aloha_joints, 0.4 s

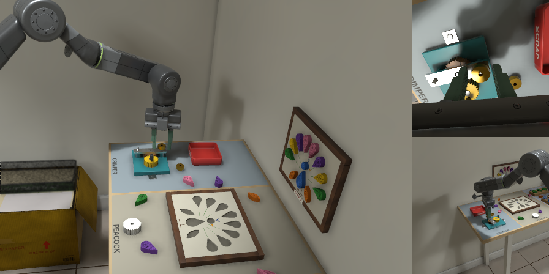R joints -38 62 50 0 69 122, 633 362 57, 0 0 -100, 99 10 0, 37. Torso joints 410. Camera 771 -696 680, 0 88 -48, 99 5 10
[-0.658, 1.074, 0.868, 0.003, 1.196, 2.128, 0.34, 0.410]

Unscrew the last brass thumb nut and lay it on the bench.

[-0.659, 1.076, 0.865, 0.002, 1.199, 2.739, 0.12, 0.410]
